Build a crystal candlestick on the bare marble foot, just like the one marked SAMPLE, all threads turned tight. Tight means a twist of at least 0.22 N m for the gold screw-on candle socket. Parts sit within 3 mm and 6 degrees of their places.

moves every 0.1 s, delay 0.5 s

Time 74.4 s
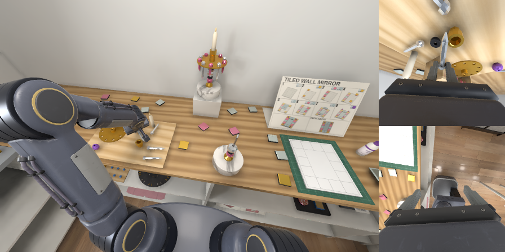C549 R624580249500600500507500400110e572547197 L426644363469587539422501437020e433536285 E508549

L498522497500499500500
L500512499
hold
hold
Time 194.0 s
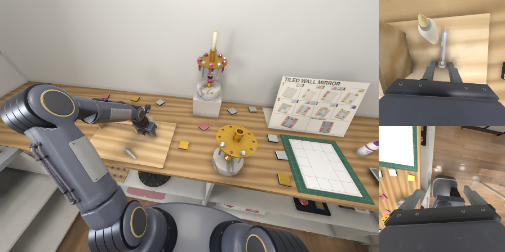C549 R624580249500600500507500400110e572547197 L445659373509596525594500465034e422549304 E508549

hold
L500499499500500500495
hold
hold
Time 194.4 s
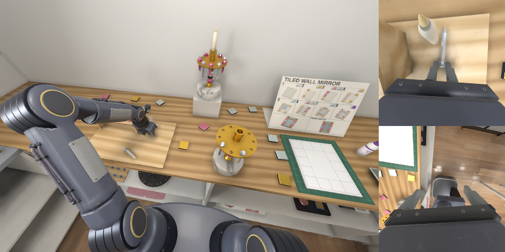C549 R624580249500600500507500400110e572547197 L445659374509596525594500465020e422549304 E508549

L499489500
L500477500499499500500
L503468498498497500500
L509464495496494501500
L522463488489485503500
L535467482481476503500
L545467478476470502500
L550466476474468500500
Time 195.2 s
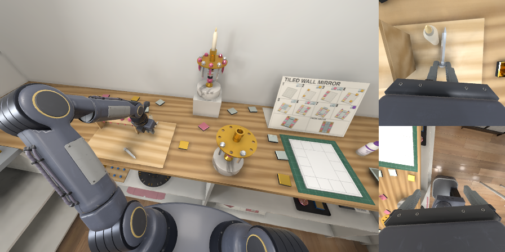C549 R624580249500600500507500400110e573547197 L446651373509597524594499467020e423546300 E508549

L553464476474467497500
L555462475475466493500
L557461476475466489500
L558461477476466486500
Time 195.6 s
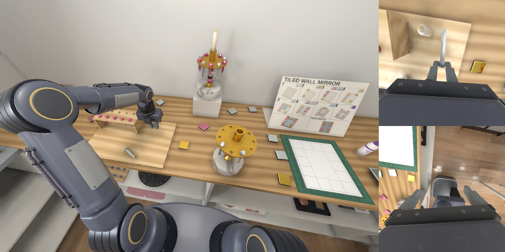C549 R624580249500600500507500400110e572547197 L459635367501600501600499500020e432543301 E508549

L558461479479467484500
L557460481481467481500
L559458483483466478500
L558458485486466477500
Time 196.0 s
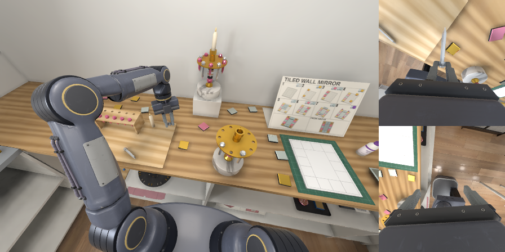C549 R624580249500600500507500400110e572547197 L483619356518593468588499548020e440545306 E508549

L558458486489466476500
L554459488493467475500
L546465491496471478500
L532478494498478484500
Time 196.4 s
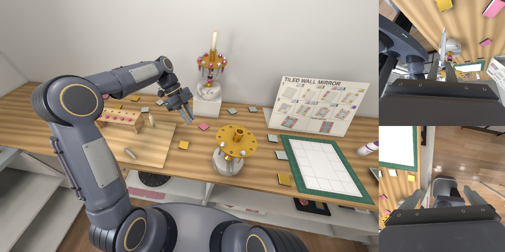C549 R624580249500600500507500400110e572547197 L508602348558572463554500584020e439542302 E508549

L519495497499485489500
L507508499499492495500
L502508501
L500503500
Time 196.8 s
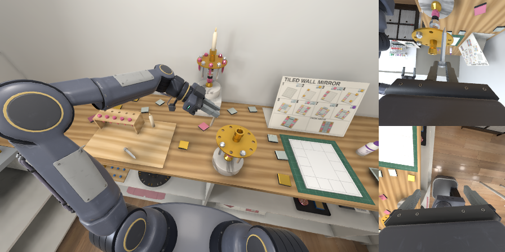C549 R624580249500600500507500400110e572547197 L533584343591541494507499600020e434537289 E508549

hold
hold
hold
hold
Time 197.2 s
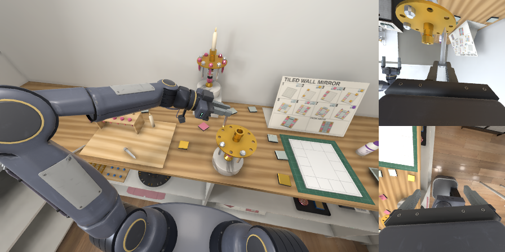C549 R624580249500600500507500400110e572547197 L537585342594534503497501600020e433536287 E508549

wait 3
L499501500500500499500
L499503500
L499504500501500499500
L499505500501500498500
L499506500
L499506499
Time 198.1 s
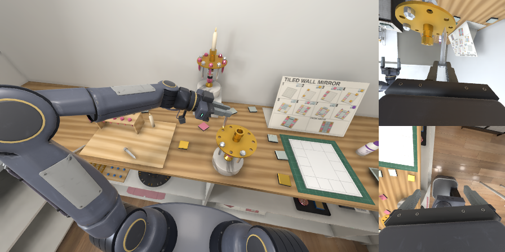C549 R624580249500600500507500400110e572547197 L537586342594534503497501600020e433536287 E508549

L500505499500500499500
L500504500
L499505500
L499505499
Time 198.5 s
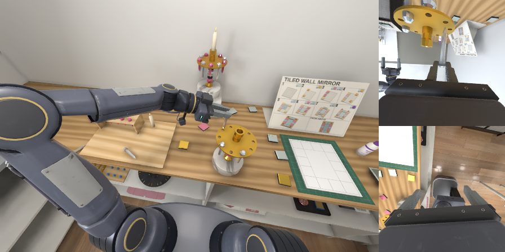C549 R624580249500600500507500400110e572547197 L537588342595532503497500600020e432537288 E508549

L499503499
hold
hold
L499508499
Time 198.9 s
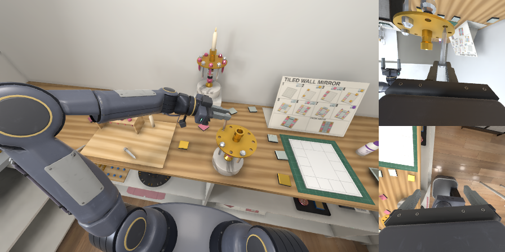C549 R624580249500600500507500400110e572547197 L537590342595531503497500600020e433537290 E508549

L499517499
L499527500
L499531500
L499528500
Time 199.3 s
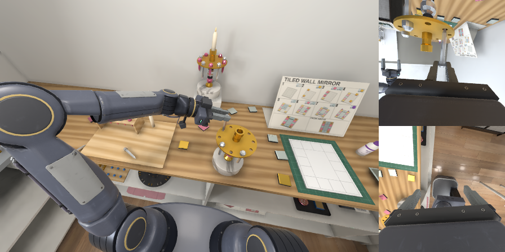C549 R624580249500600500507500400110e572547197 L537591342595531503497500600020e433538290 E508549

L500523499
L499516499
L499510499
hold
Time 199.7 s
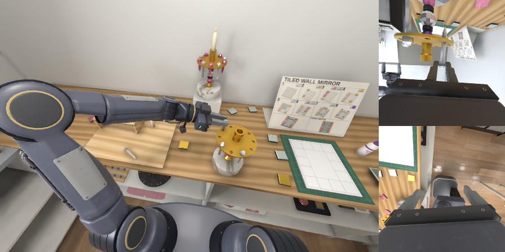C549 R624580249500600500507500400110e572547197 L537603342595531503497500600020e433540296 E508549

hold
hold
L499500500500500500510
hold
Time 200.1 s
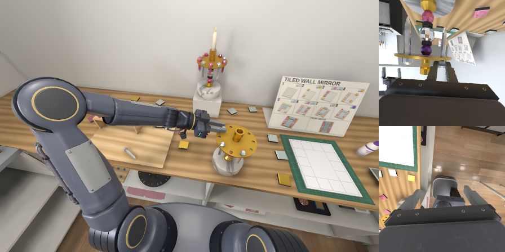C549 R624580249500600500507500400110e572547197 L537609342595531503497500600020e434543301 E508549

hold
hold
hold
hold
L499489499500500500504
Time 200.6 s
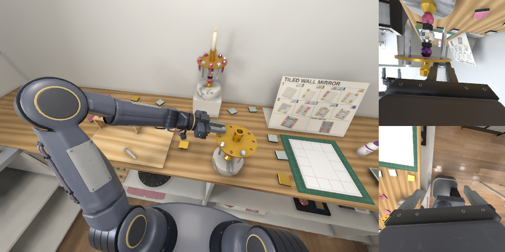C549 R624580249500600500507500400110e572547197 L537610342595531503497500600025e434543301 E508549

L497479499
L490480499500502502500
L479490500500504504500
L462505501500506506500
L449518501500508509500
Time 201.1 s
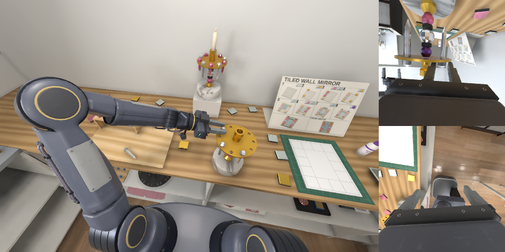C549 R624580249500600500507500400110e572547197 L537607342595531503497500600034e434542300 E508549

L440524501501510510500
L435526501501511511500
L434526501501511511500
L433527501502512512500
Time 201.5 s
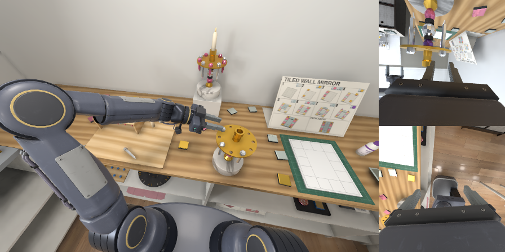C549 R624580249500600500507500400110e572547197 L527604343593537498502500600034e431540294 E508549

L434527501503512512500
L433528502503512511500
L434527502503512511500
L432527502504512511500
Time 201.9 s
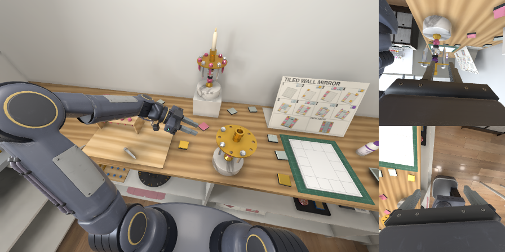C549 R624580249500600500507500400110e572547197 L501615343585551485517500599034e427540292 E508549

L433526502505511511500
L433527502505511511500
L434527503505511510500
L433527504505512510500
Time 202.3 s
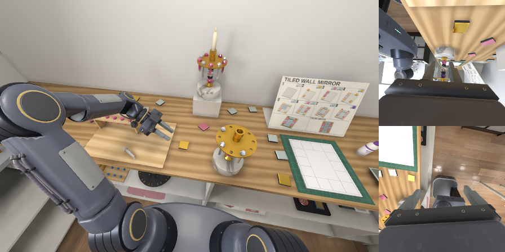C549 R624580249500600500507500400110e572547197 L472627344572565474534500594034e424543296 E508549

L435525503506511510500
L441523503506510509500e486513508
L455518502505508507500
L470512501503506504500
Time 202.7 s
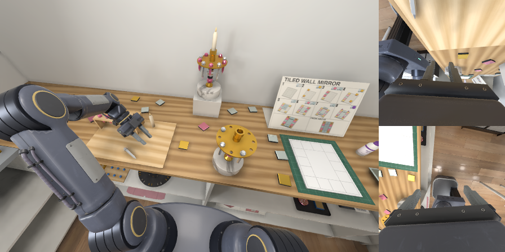C549 R624580249500600500507500400110e572547197 L443638346556577469548500588034e420548301 E508549

L486505501502503502500
L495502500
hold
hold
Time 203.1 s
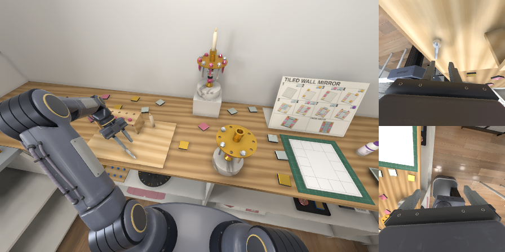C549 R624580249500600500507500400110e573547197 L419648347542585469560500580034e415553305 E508549

L501499500
hold
L501499500
L502499500
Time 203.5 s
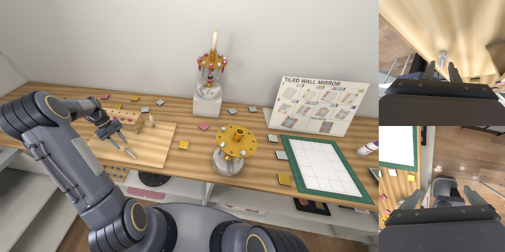C549 R624580249500600500507500400110e573547197 L415649347539586469562500578034e414554305 E508549

hold
hold
hold
L499509499
L499518499
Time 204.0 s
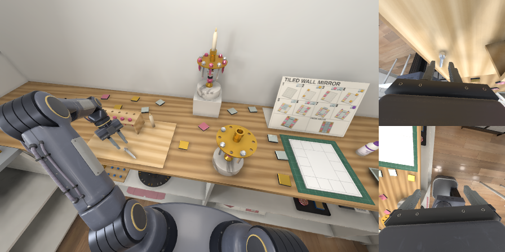C549 R624580249500600500507500400110e573547197 L415649348539587469562500578034e414554305 E508549

L499522499
L499519500
L500511500
hold
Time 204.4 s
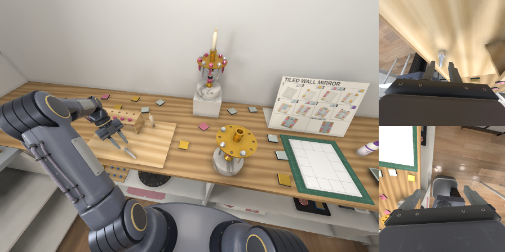C549 R624580249500600500507500400110e573547197 L415649348539587469562500578034e414555306 E508549

L500499499
hold
hold
hold
